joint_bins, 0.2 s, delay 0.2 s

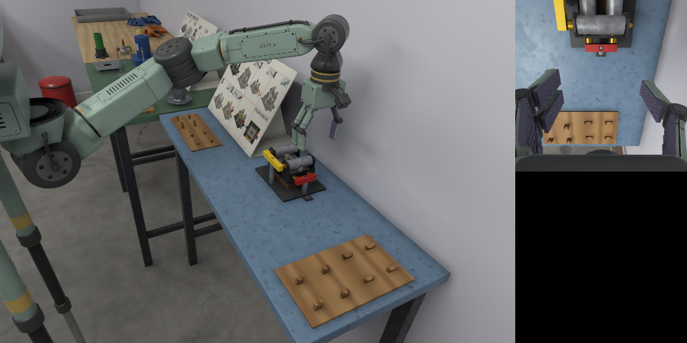R joints -16 113 87 61 -109 -104 -136, 810 -178 189, 0 0 -100, 100 -3 0, 90. Torso joints 616. Base. Camera 315 -775 603, 40 72 -56, 88 -47 3

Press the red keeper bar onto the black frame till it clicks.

done
